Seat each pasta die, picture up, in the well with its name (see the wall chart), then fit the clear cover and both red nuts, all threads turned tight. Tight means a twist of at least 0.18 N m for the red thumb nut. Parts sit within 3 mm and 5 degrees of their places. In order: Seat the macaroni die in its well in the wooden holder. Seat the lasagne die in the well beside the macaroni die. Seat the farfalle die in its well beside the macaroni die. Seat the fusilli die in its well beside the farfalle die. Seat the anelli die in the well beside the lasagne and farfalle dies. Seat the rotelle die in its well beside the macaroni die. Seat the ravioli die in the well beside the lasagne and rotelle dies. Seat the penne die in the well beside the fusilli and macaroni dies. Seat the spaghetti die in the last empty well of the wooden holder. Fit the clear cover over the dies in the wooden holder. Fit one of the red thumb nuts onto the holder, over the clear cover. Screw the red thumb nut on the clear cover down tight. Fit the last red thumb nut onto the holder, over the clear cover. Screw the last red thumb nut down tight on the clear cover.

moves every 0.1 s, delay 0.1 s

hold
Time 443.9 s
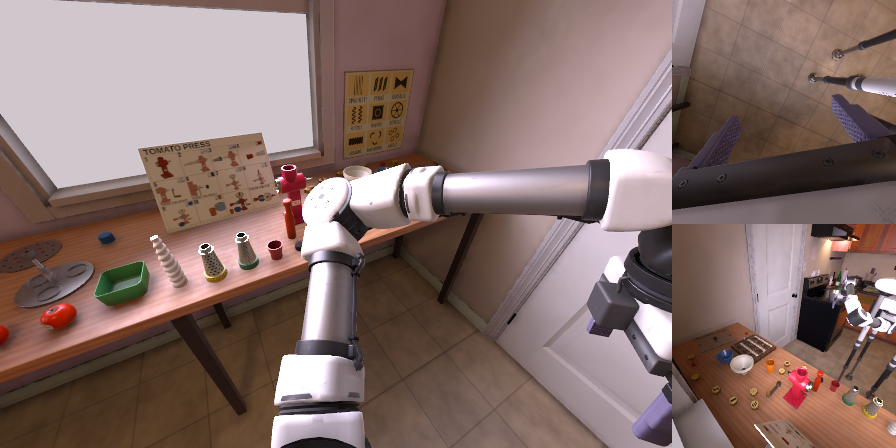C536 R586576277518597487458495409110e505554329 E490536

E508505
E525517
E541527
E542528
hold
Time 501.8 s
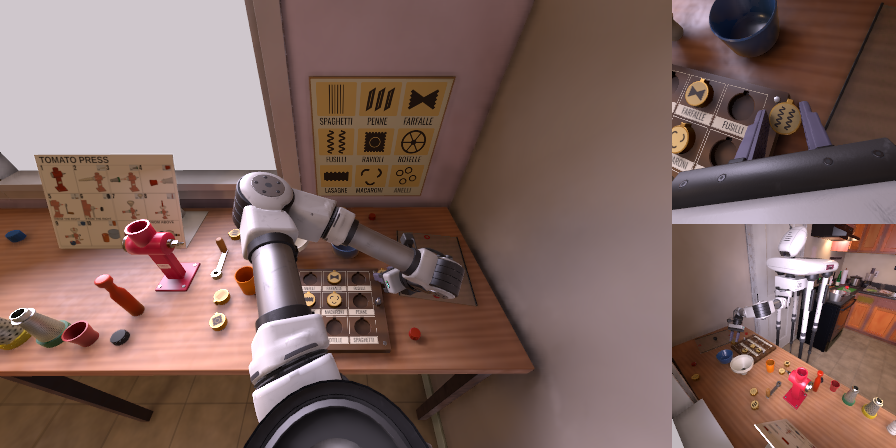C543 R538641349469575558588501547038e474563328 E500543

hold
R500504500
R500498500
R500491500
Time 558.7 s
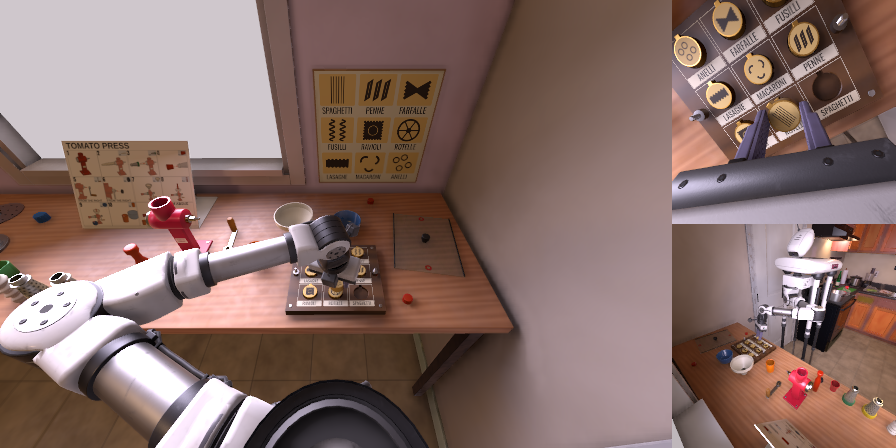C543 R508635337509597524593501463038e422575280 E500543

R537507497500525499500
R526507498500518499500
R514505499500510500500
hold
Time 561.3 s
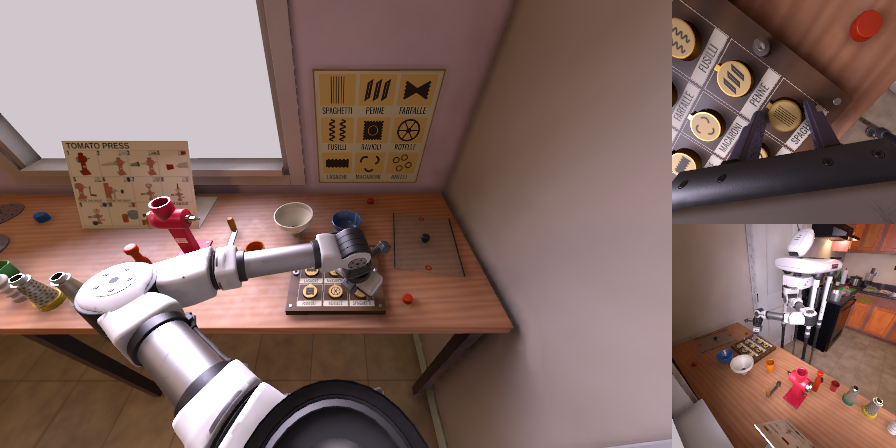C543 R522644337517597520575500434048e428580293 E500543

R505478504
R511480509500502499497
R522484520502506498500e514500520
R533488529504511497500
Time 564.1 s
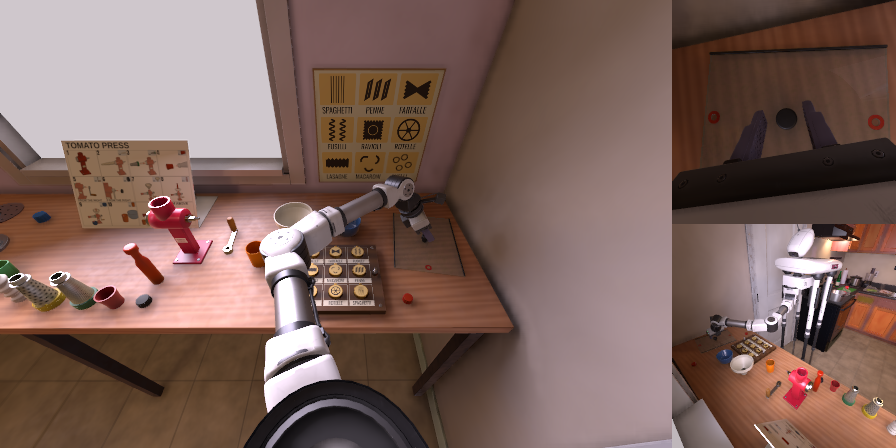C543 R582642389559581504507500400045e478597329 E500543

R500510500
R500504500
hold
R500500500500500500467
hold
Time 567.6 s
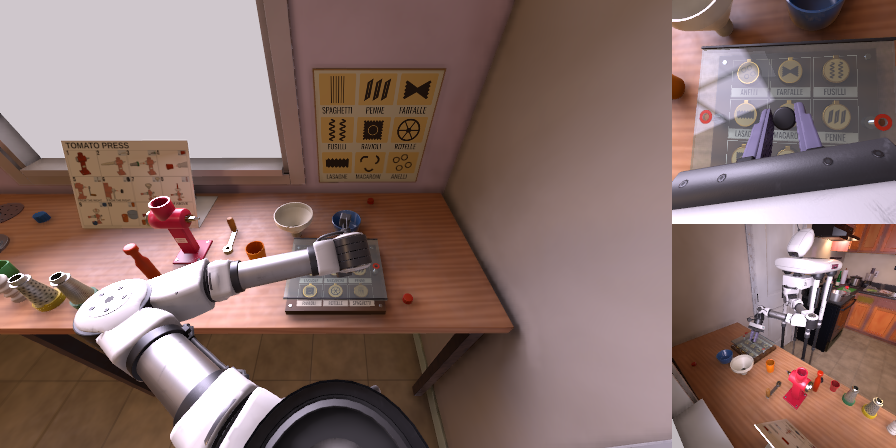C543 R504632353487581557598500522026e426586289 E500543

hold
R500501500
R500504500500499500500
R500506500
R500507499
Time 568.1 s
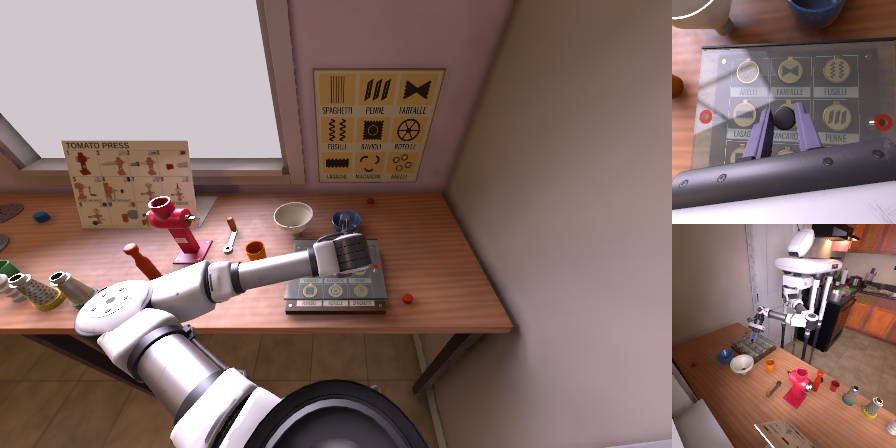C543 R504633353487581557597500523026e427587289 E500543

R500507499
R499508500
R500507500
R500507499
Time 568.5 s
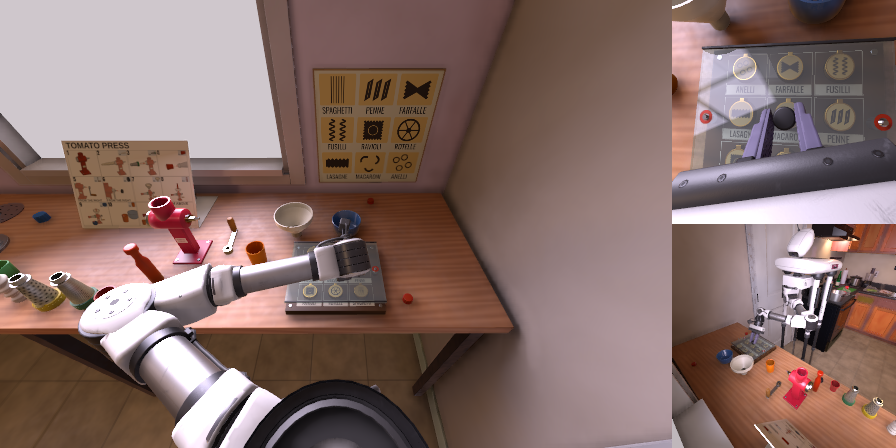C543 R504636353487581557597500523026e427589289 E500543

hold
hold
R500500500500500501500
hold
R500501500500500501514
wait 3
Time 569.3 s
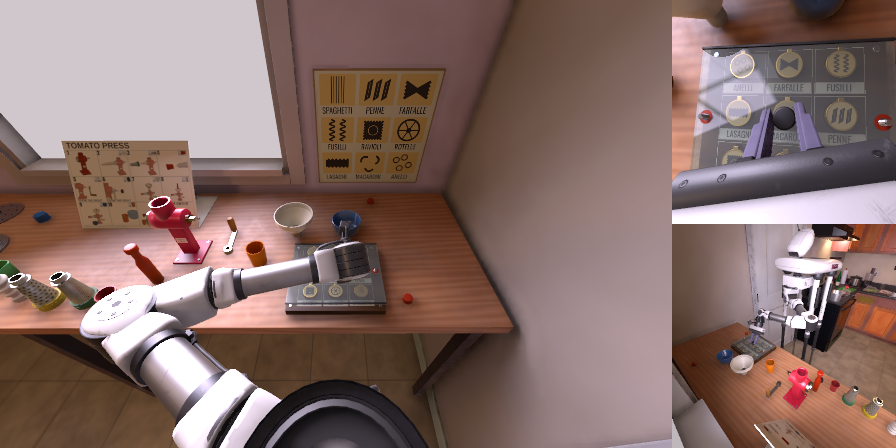C543 R504638353487581557597499523026e427590289 E500543

hold
hold
hold
hold
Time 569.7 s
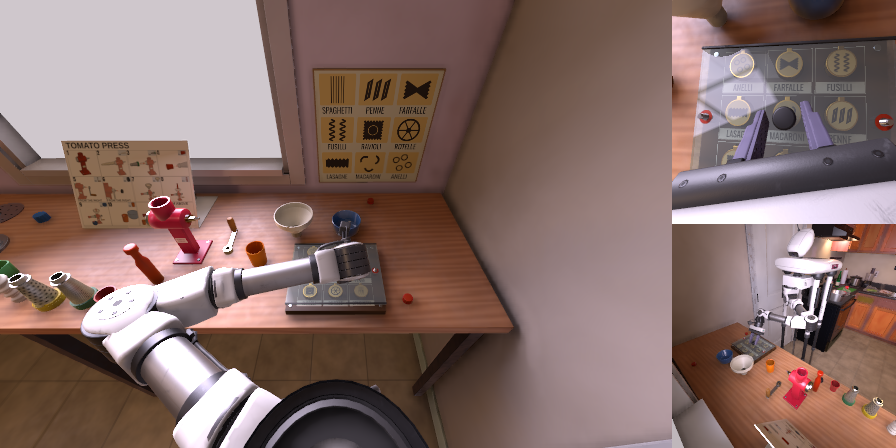C543 R504638353487581557597500523040e427590289 E500543

hold
hold
R500487500
R501475500
R510477496498498499500
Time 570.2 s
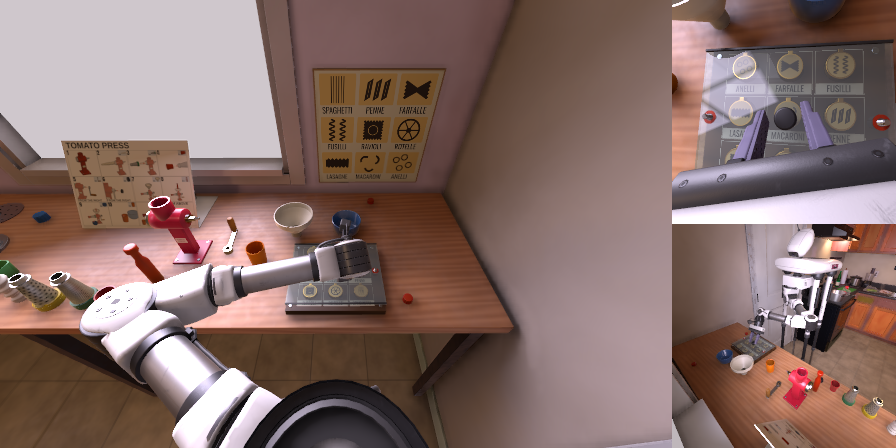C543 R504634353486581557597500523040e427589289 E500543

R521487492496496499505
R528497490493492498500e526497536
R531502488489488497500e530486540
R532505487488486496500
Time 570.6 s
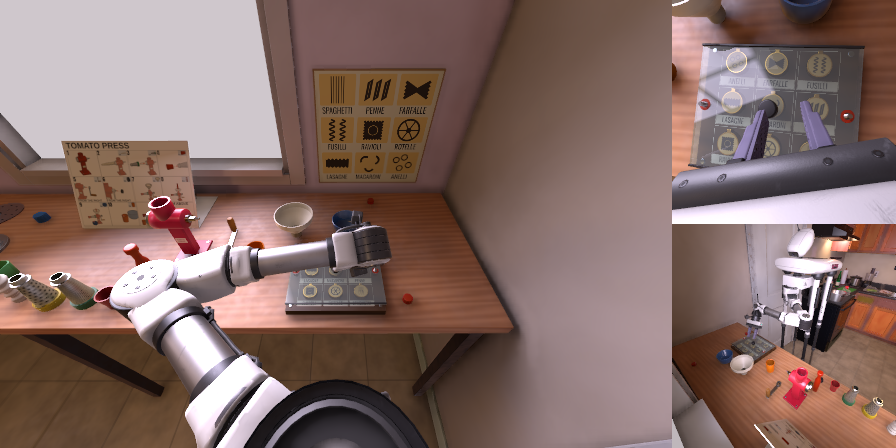C543 R513630350484585550595500531040e433586298 E500543

R532505487488486495500
R532507486488486494500
R531507486488486493500
R532508486489486493500
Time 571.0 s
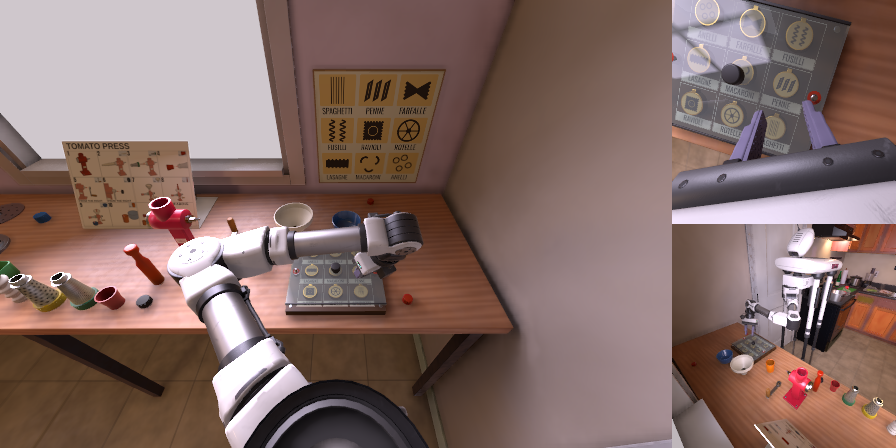C543 R526633344483594530587500550045e446587312 E500543

R532508486489486493500
R533509486489487492500e517459516
R533510486490487491500e514448514
R532511486491486491500e514481510
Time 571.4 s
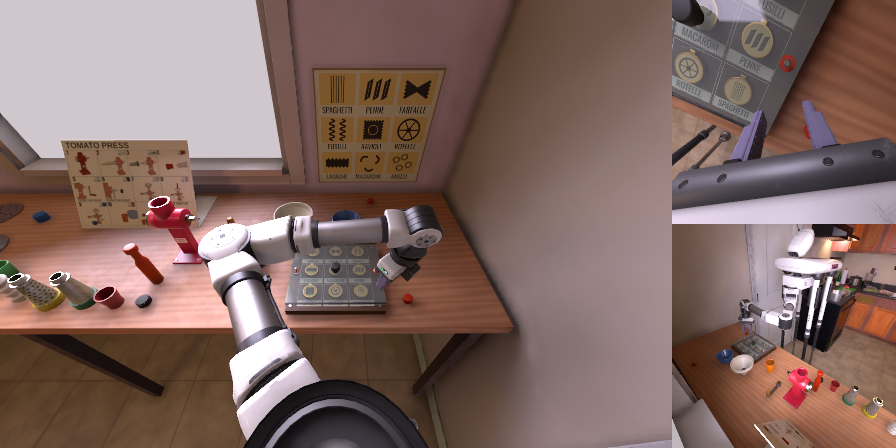C543 R540636338489599512576500565045e456585320 E500543

R533514486491487490500e514518507
R525516490494491493500
R515514494497496497500
R507509497
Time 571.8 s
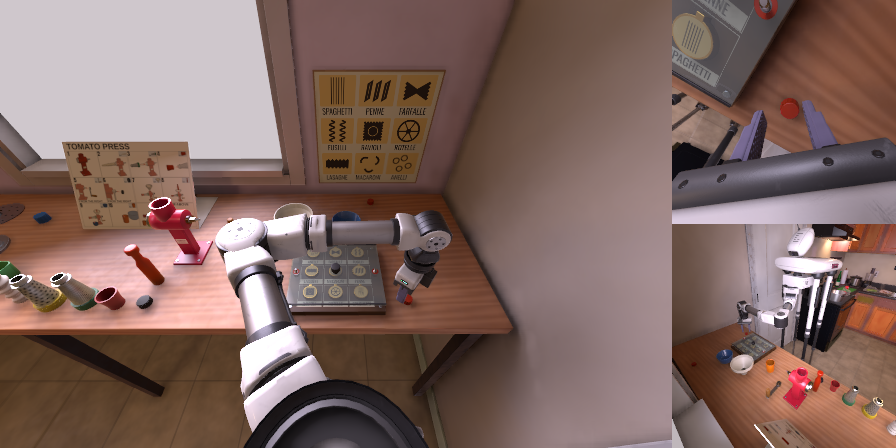C543 R552643333499600500564500576045e462586323 E500543

hold
hold
hold
R501501500
R503504501
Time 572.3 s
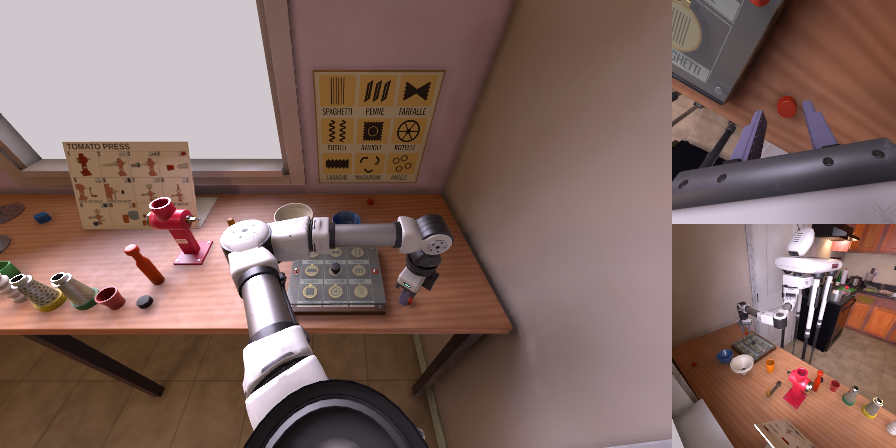C543 R553644333500600500564500577045e463587324 E500543

R503507501
R501509500
R500512500
R500513500
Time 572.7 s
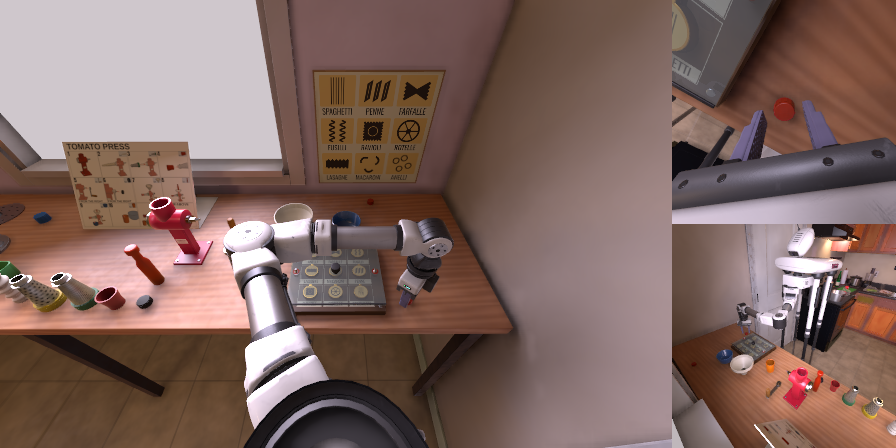C543 R554647333500600500564500577045e464588324 E500543

R500509500
hold
hold
R500500500500500500467
hold
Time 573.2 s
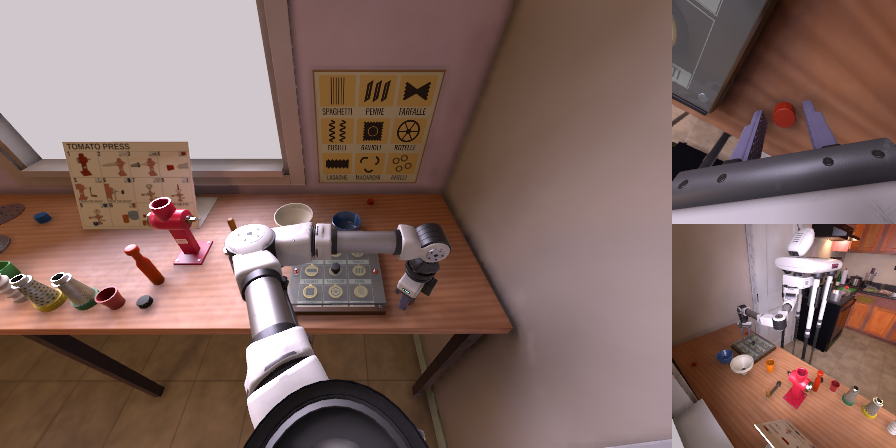C543 R554650333500600500564500577045e464590324 E500543

hold
hold
hold
hold
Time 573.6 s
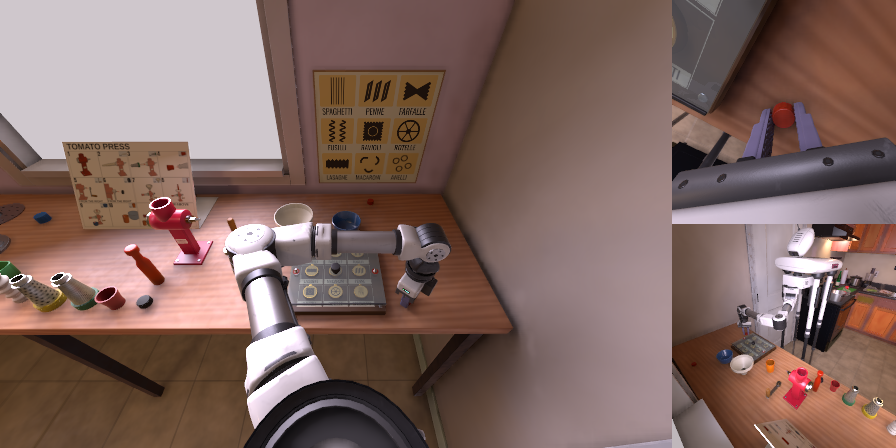C543 R554650333500600500564500577026e464590324 E500543

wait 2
R500491500
R499482501500499500500
R497472503501493500500
R493468506500485500500
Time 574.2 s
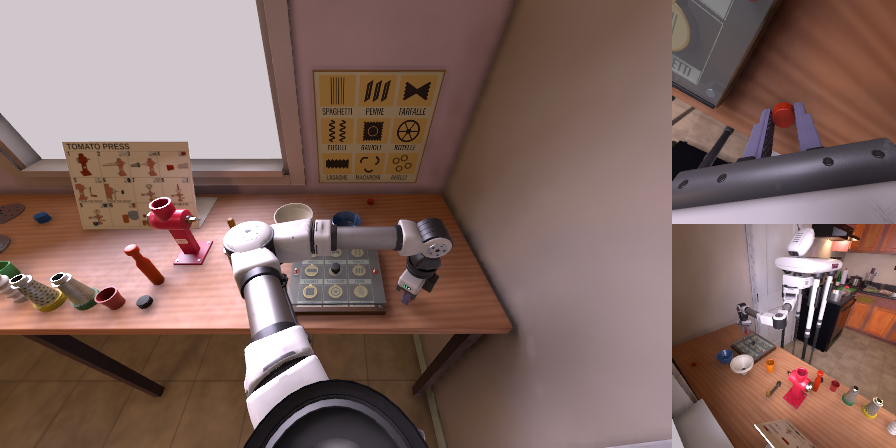C543 R554646333500600500563500578026e464588324 E500543

R483470515500475500500
R472477525500467500500
R461488535500459500500e473496484
R457498539500457500500e472503482
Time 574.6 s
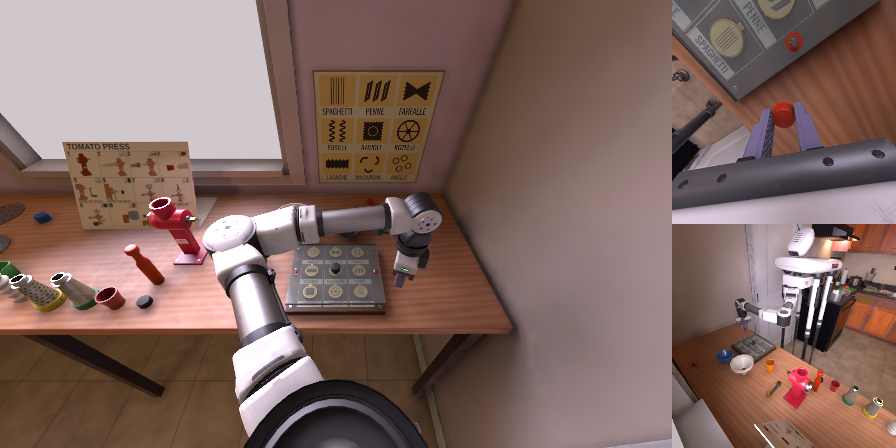C543 R545634341500600500528500596026e458582322 E500543

R467506530500470500500
R481508517501486501500
R493507506501496501500
R498503502
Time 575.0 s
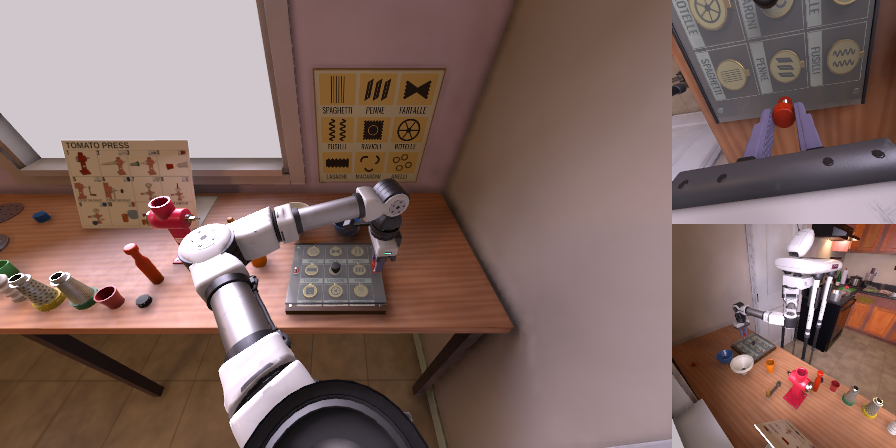C543 R533635351500600500492500600026e450583316 E500543

hold
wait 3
R501500499
hold
hold
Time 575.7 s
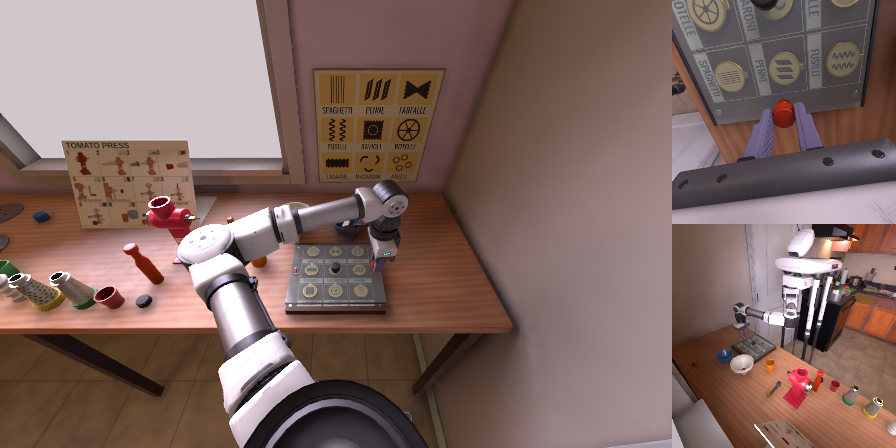C543 R533636351500600500492500600026e450583316 E500543

hold
R501502500
R501504500
R501506500
R500507500
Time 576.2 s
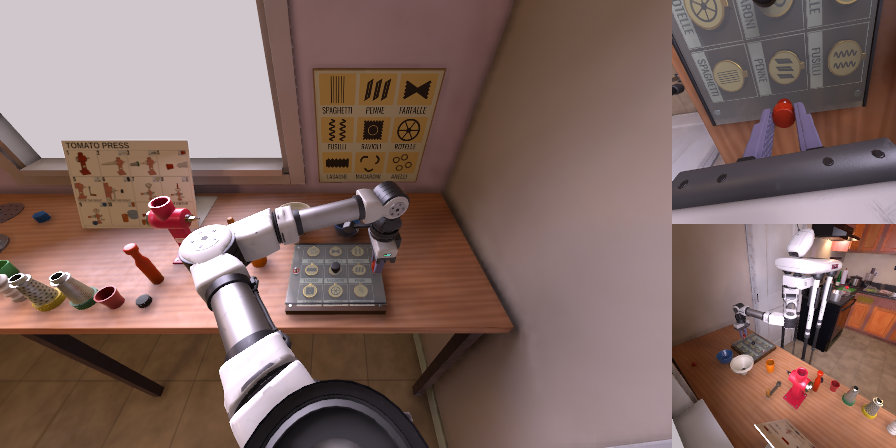C543 R533637351500600500492500600026e450583316 E500543

R500508500
R500508500
R500506500
hold
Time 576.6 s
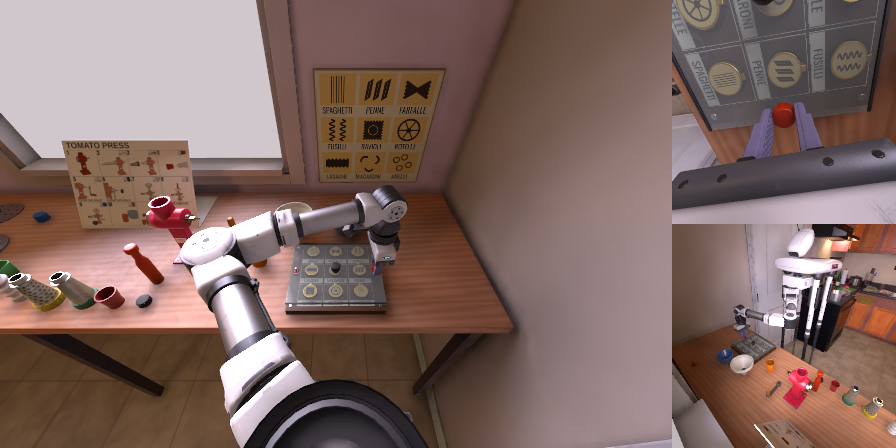C543 R533639351500600500492500600026e450585316 E500543

hold
R501502500500515500500
R500502500500531500500
R500502500500544499500
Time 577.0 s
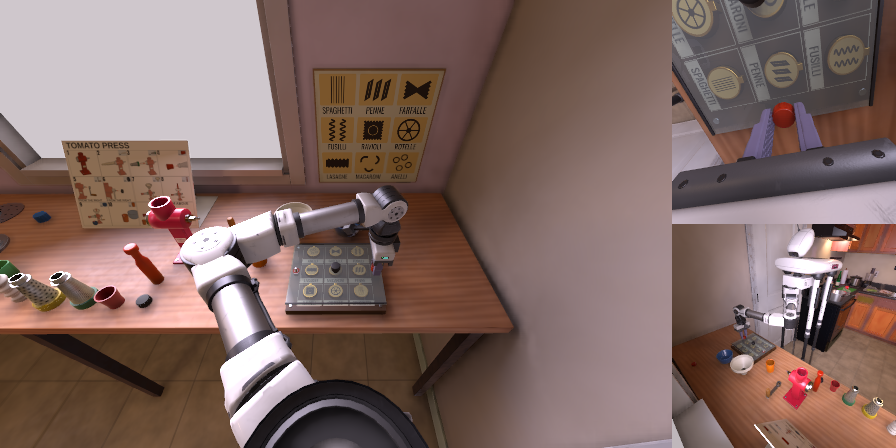C543 R533639352500600500505500600026e450584316 E500543

R500502500499552499500
R501502500499557500500e500501500
R501502500499558499500
R501502500499558499500
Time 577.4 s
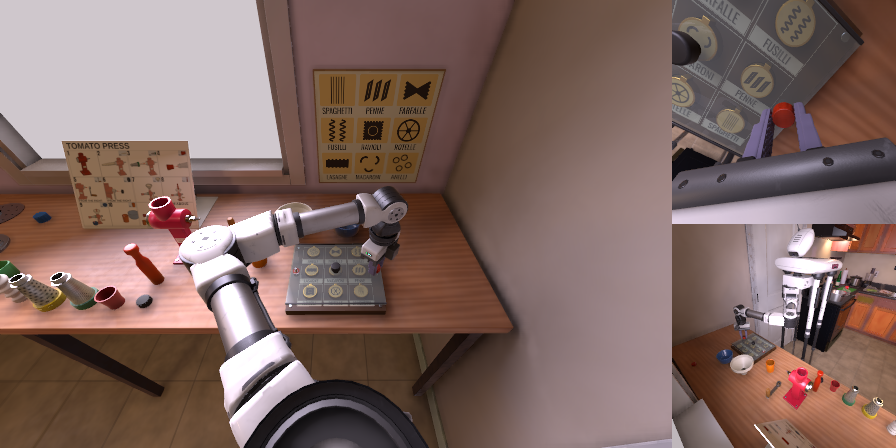C543 R533640352500600501571500570026e450584316 E500543

R500502500499558500500
R500502500498558500500
R500502500498557500500e501499501
R500502500498557500500
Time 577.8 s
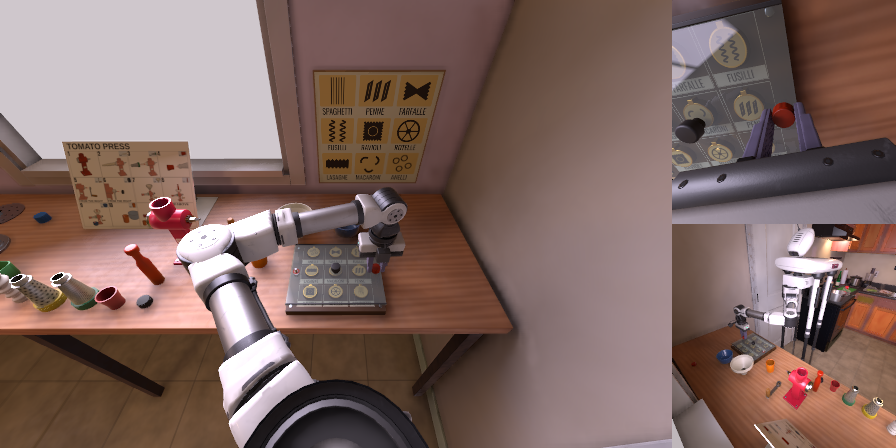C543 R533640352500600501600500495026e450583316 E500543

R500502500498558501500
R500502499498558501500
R500502499499558501500
R500502499499558501500e502502501
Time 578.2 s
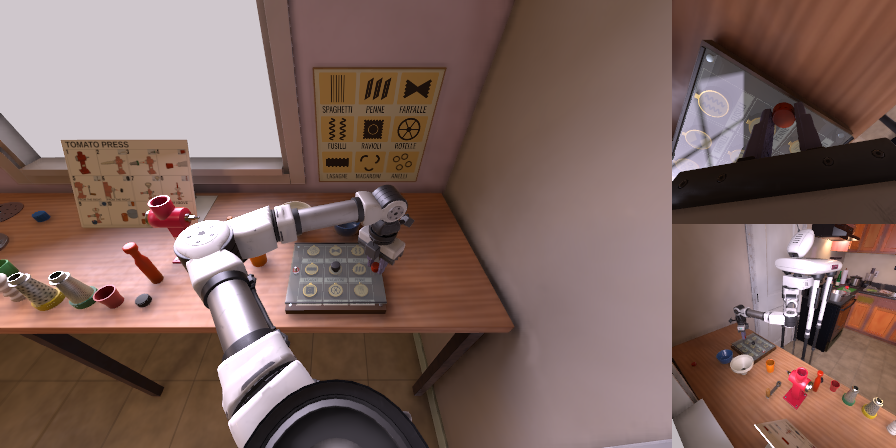C543 R533639352501600501565500424026e450580316 E500543

R500502499498558501500
R500502499498557501500
R500502499498557501500
R500502499498558501500
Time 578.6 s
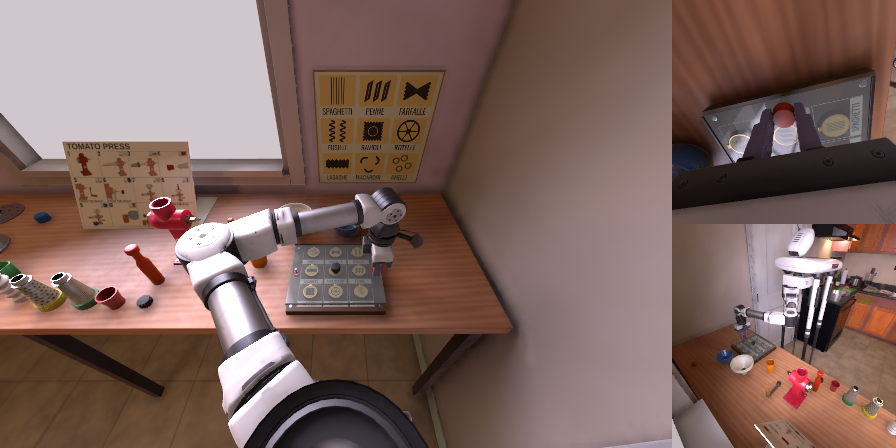C543 R533640352501600501488501401026e450582316 E500543

R500502499499558501500e503499502
R500502499499558501500
R500502499499558501500
R500502500499557502500
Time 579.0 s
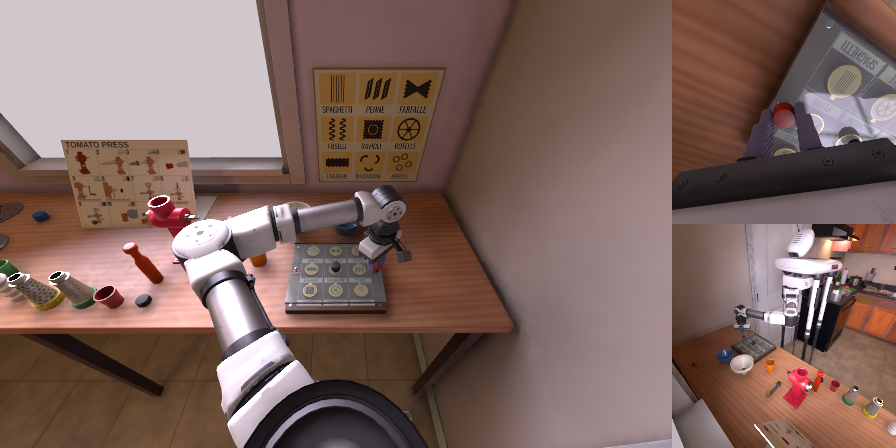C543 R533639351501600501419502441026e449580316 E500543

R500502500499557502500
R500502500499558502500
R500502500499558502500
R500502500499558501500
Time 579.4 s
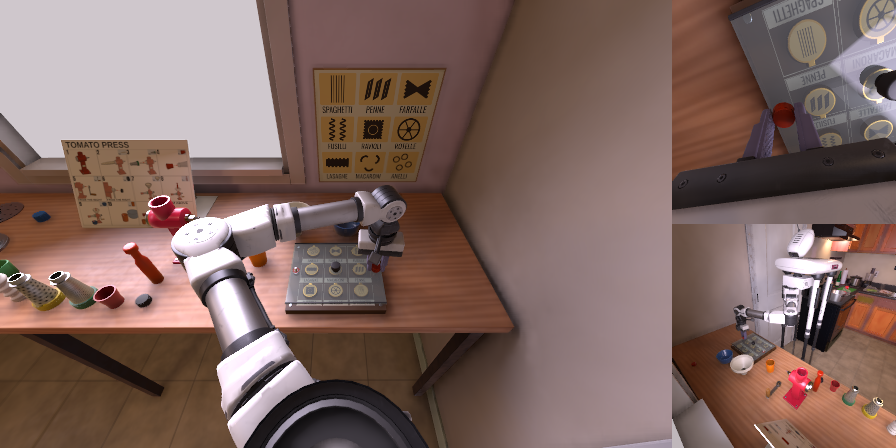C543 R533639352501600500402501520026e450579316 E500543

R500502500500556501500
R500502500500549501500
R500502500500540501500e501504501
R500502500500524501500
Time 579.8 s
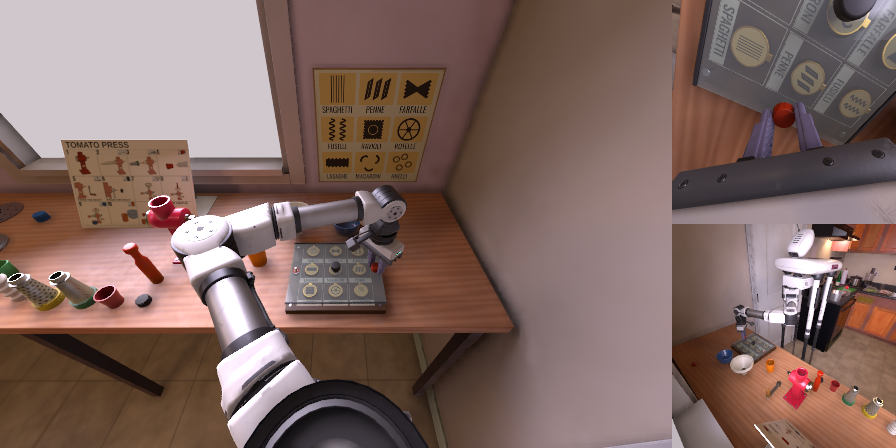C543 R533639352501600500441501581026e450578316 E500543

hold
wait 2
R500502500500500501510
R500502500500500501509
hold
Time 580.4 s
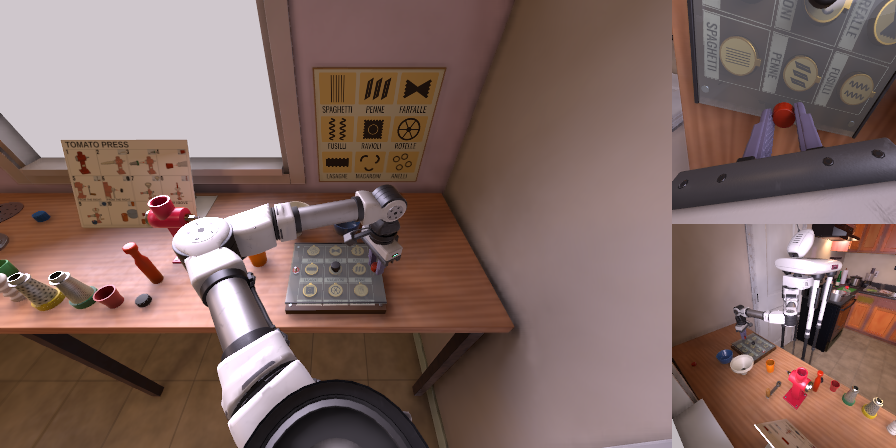C543 R533639352501600500453500588026e450578316 E500543

hold
hold
hold
R500499500500492500500
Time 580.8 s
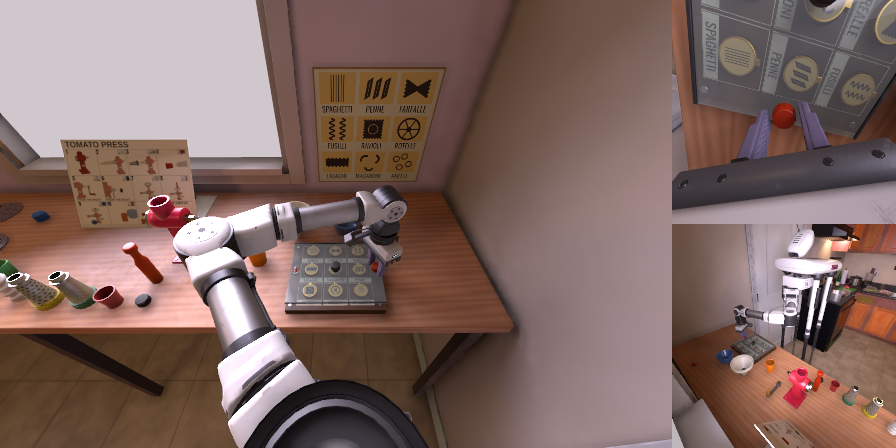C543 R533639351500600500453500588035e450578316 E500543

R500500500500478500500
R500500500501463500500
R500500500501452500500
R499500500500446500500
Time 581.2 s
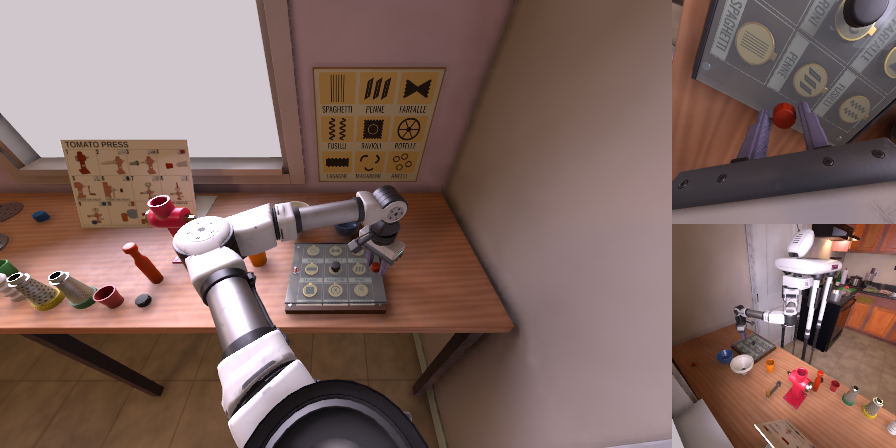C543 R533639351500600501423500564035e450578316 E500543

R499500500500443500500
R500500500500443501500
R500500500500443501500
R500500500501443500500
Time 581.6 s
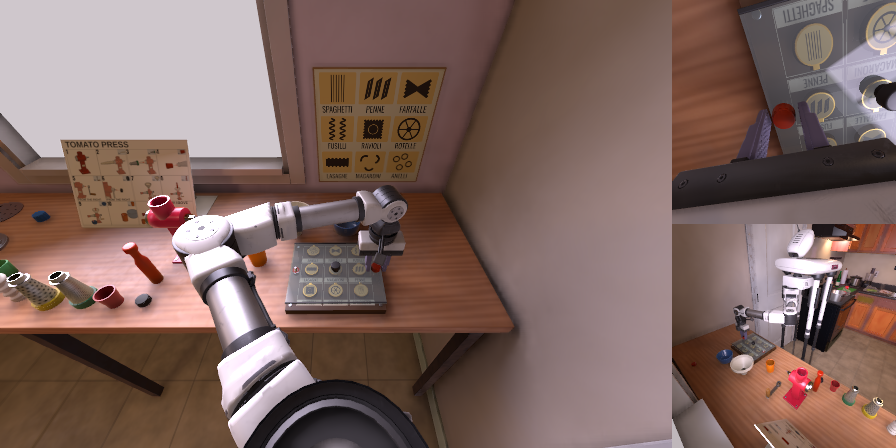C543 R533639351500600500401500489035e450577316 E500543

R500500500501443500500
R500500500501443500500
R500500500500443500500
R500500500500443500500
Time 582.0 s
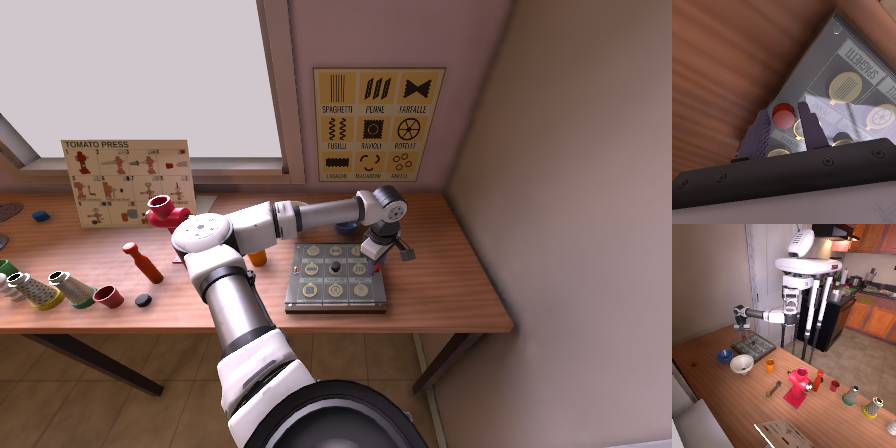C543 R533639351500600500441500419035e450577316 E500543

R500500500501443500500
R501500500501443500500
R500500500501443500500
R500500500500443500500
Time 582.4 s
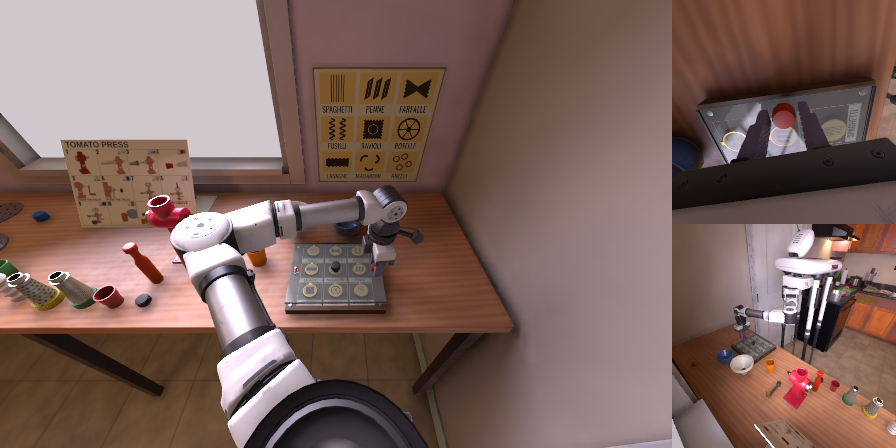C543 R533639351500600500519500402035e450576316 E500543

R500500500500443500500
R500500500500443500500
R500500500501443501500
R500500500501443501500
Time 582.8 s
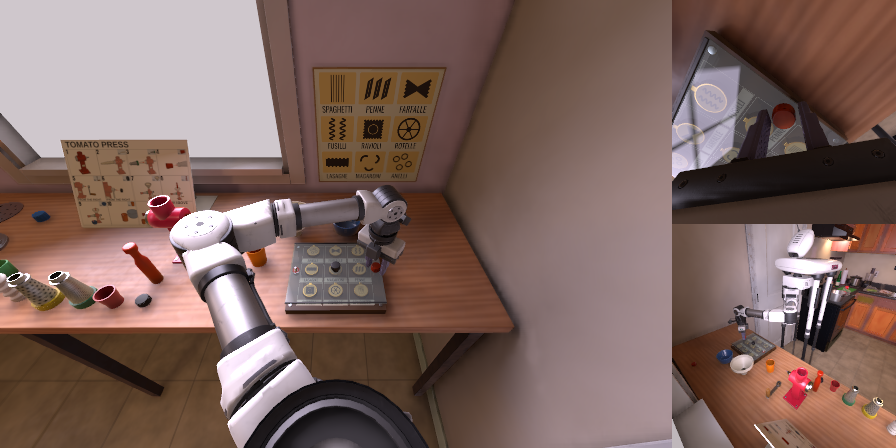C543 R533639351500600500585499447035e450575316 E500543

R500500500501444500500
R500500500500443500500
R500500500500443500500
R501500500501443500500
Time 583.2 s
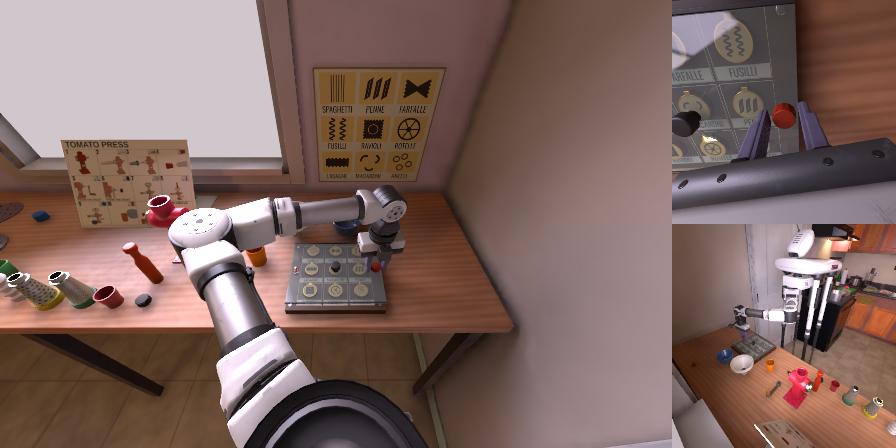C543 R533639351500600500597500526035e450574316 E500543

R500500500501443500500
R500500500500443501500
R500500500500443501500
R500500500501448500500
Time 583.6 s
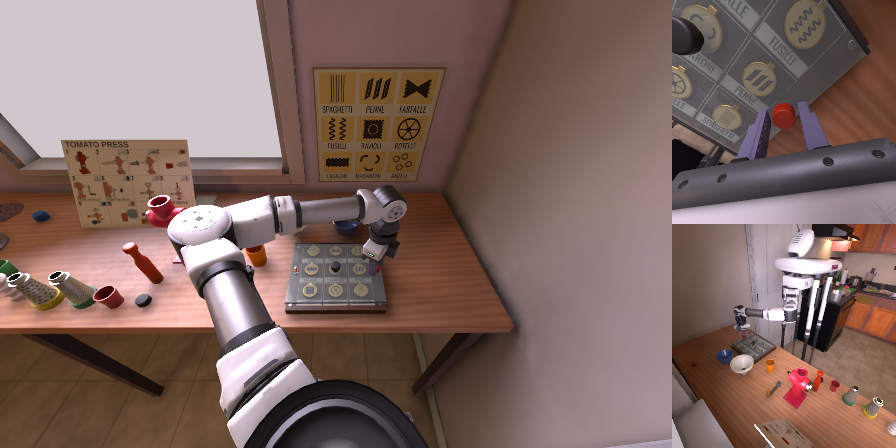C543 R533639351500600500547500588035e450572316 E500543

R500500500501455500500
R500500500500469500500
R500500500500485500500
hold
